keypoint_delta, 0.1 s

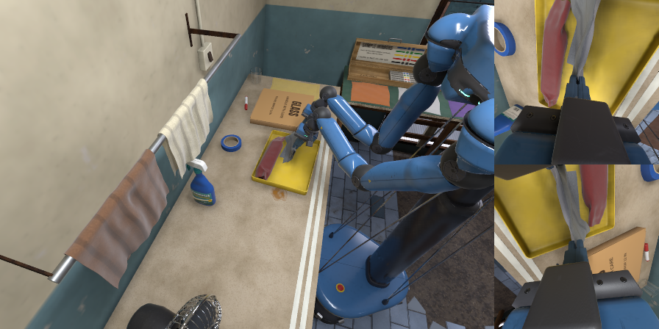R 277 889 1041, -38 92 5, -86 -38 35, 3. L 231 895 917, -33 93 17, 88 37 -30, 4. Base. Camera 1845, -1 75 66, 100 1 0

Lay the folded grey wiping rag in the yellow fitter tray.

R502503499497499502505502499 L502503499497498502505501499 B500500500
